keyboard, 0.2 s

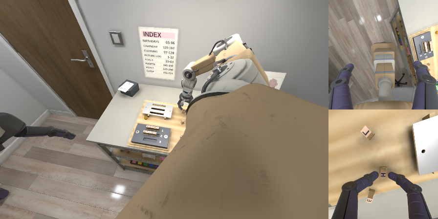R 141 647 542, 0 100 0, -85 0 52, 20, tips 0 -18 146, 0 18 147. L -289 289 87, 0 100 0, 50 0 87, 126, tips 0 75 146, 0 -74 147. Base. Head -60 50. Camera 698, 0 77 64, 100 0 0

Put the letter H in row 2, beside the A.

R> f3 w1
